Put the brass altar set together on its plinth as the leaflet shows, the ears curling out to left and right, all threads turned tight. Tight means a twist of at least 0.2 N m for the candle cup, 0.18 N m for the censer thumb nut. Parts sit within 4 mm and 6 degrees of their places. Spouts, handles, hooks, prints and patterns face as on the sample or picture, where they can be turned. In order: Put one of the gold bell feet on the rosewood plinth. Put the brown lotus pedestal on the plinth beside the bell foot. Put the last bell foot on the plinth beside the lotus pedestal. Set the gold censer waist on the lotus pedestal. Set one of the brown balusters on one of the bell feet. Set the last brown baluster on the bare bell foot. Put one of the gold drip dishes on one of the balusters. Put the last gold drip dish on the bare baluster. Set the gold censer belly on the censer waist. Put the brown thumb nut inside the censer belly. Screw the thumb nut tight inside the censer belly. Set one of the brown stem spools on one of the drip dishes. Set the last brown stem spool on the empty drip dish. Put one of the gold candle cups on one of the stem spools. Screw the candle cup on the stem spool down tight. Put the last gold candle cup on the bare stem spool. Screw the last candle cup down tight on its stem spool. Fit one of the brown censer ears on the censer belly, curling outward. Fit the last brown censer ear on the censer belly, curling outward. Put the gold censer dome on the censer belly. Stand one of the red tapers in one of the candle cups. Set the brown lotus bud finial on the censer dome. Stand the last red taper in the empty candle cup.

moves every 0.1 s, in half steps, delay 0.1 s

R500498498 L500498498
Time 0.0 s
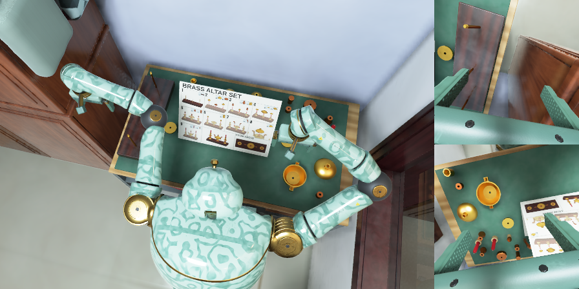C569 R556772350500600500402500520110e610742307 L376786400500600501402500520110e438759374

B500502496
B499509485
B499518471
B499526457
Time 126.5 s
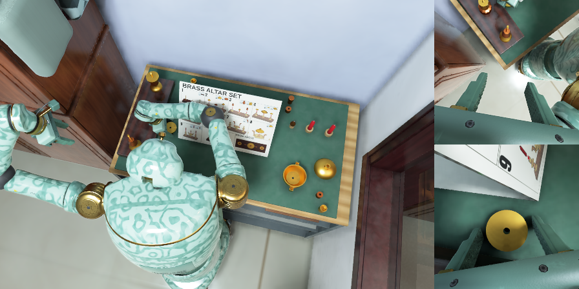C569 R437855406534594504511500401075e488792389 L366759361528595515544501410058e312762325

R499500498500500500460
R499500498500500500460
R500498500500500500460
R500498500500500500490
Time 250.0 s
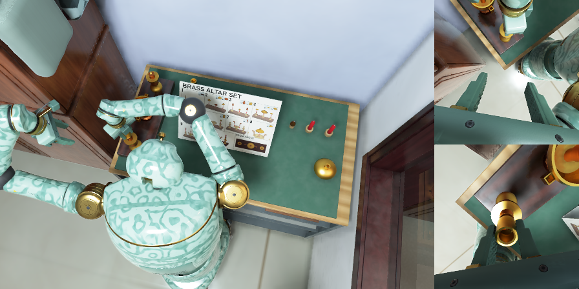C569 R399812381500600500582500558028e472754378 L366759360528595515544501410058e311761325

R498500501500608500500
R498500501500608500500
R498500501500608500500
R499500502500608500500
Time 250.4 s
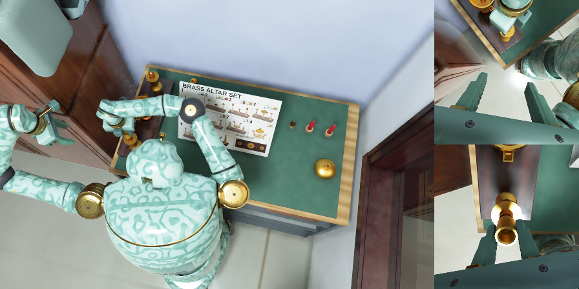C569 R399812381500600500600500491028e472755379 L366759360528595515544501410058e311761325

R499500502500608500500
R499500502500608500500
R498500501500608500500
R500500500500608500500e502516506
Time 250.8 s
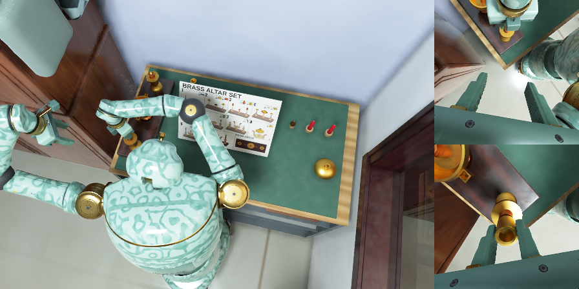C569 R399812381500600500562500421028e472757379 L366759360528595515544501410058e311761325

R500500500500608500500
R500500500500608500500
R500500500500602500500e498526507
R500500500500578500500e493570514
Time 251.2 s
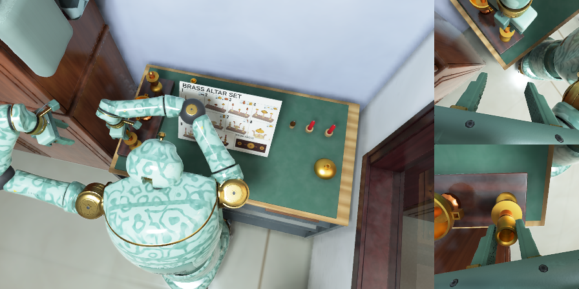C569 R399812381500600500486500401028e472759380 L366759361528595515544501410058e311761325

R500500500500554500500e487596512
R500500500501544502500
R498500501501544502500
R498500499499534502500
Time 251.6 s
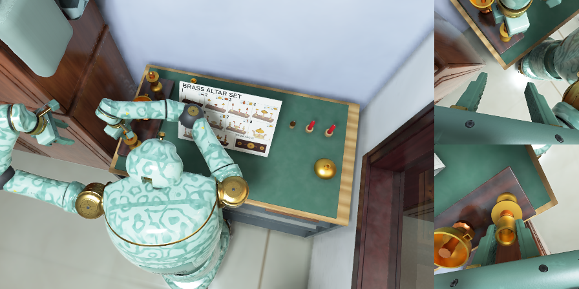C569 R399812381501600500439500421028e468778381 L366759361528595515544501410058e311761325

R498500499499516502500
hold
hold
R498500499501500502512
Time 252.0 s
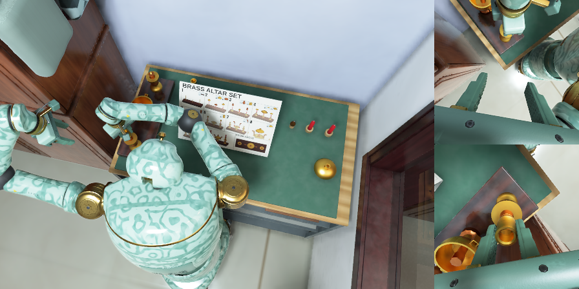C569 R399812381501600500430500429028e467781381 L366759361528595515544501410058e311761325

hold
hold
R502498499
R502498499498494501500
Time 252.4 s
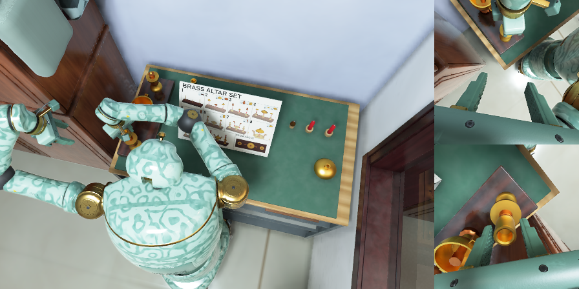C569 R399812381500600500430500429040e467782381 L366759361528595515544501410058e311761325

R500498500500472500500
R500500500500444500500e507470504
R501500498500418500500e516456506
R501498498500402500500
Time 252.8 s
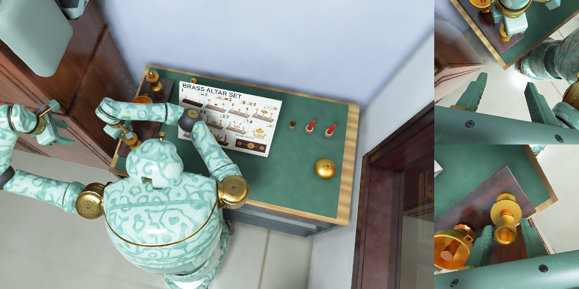C569 R399812381500600500446500416040e468779381 L366759361528595515544501410058e311761325

R502498499500396500500
R500498500500392500500
R500498500500392500500
R501498498500392500500
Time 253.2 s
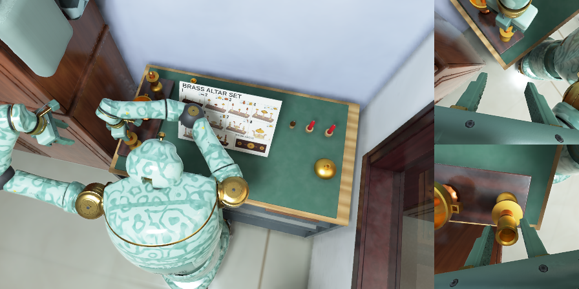C569 R399812381500600500531500405040e470770382 L366759361528595515544501410058e311761325

R501498498500392500500
R502498499500392500500
R500498500500394500500
R500500500498394501500e504492499
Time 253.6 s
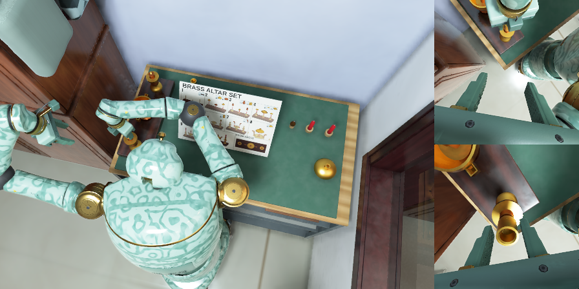C569 R399812381500600500590500457040e471766381 L366759361528595515544501410058e311761325

R499500498500392500500
R502498499501392502500
R501498498500392500500
R499498498500392500500
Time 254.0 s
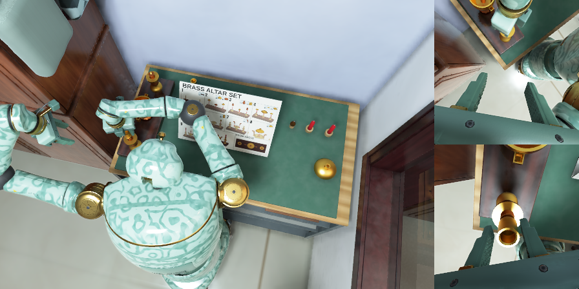C569 R399812381500600500597500525040e472764381 L366759361528595515544501410058e311761325

R499498498500392500500
R502498499500392500500
R502500499500392500500e502496499
R500500500500392500500
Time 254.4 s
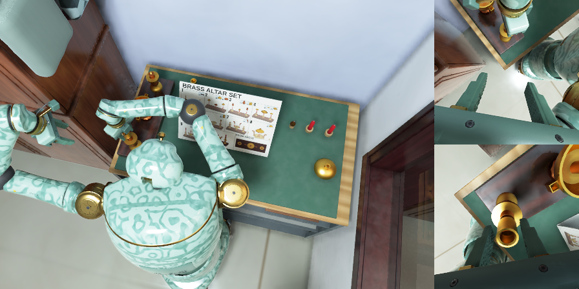C569 R399812381500600500548500588040e472760380 L366759361528595515544501410058e311761325

R499498498498392501500
R499498498500392500500
R502498499501392502500
R502498499500392500500
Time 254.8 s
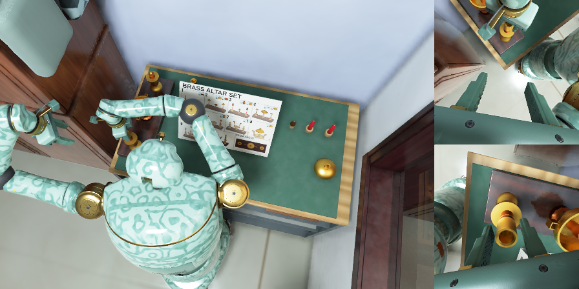C569 R399812381500600500459500591040e472757379 L366759361528595515544501410058e311761325

R500500500500392500500
R499500498500392500500
R501498498500392500500
R500498500500392500500e498498499
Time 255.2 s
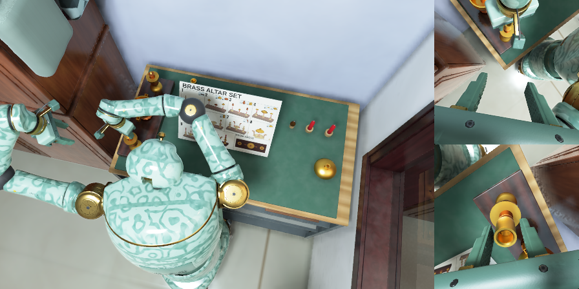C569 R399812381500600500410500543040e472756379 L366759361528595515544501410058e311761325

R500498500500392500500
R501500498500392500500
R501500498500398500500
R500498500500408500500
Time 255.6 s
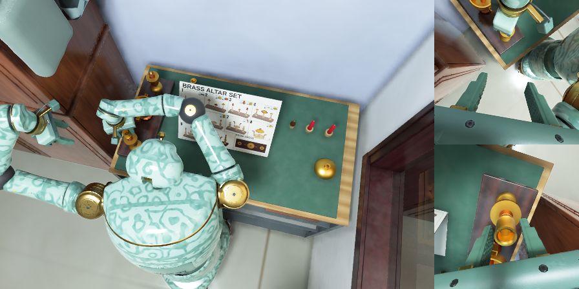C569 R399812381500600500407500464040e472755378 L366759361528595515544501410058e311761325

R500498500500442500500
hold
hold
hold
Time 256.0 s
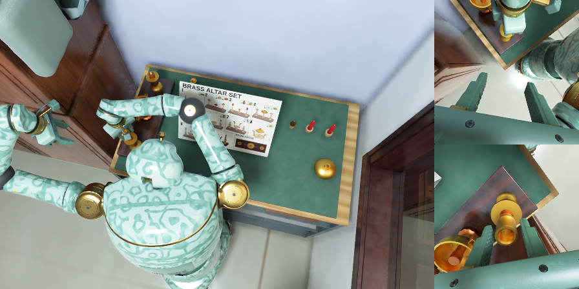C569 R399812381500600500431500427040e472754378 L366759361528595515544501410058e311761325

R499500498500500500483
hold
hold
hold
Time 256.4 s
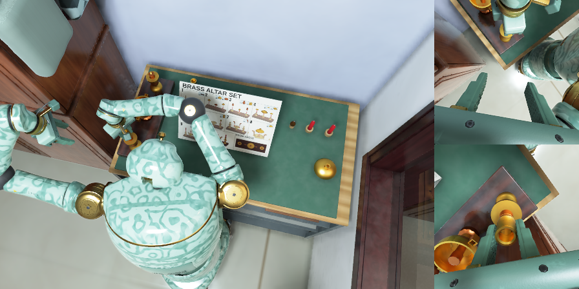C569 R399812381500600500431500427028e472754378 L366759361528595515544501410058e311761325

R501498498500516500500
R501498498500540500494
R501498498500568500500
R499498498500592500500
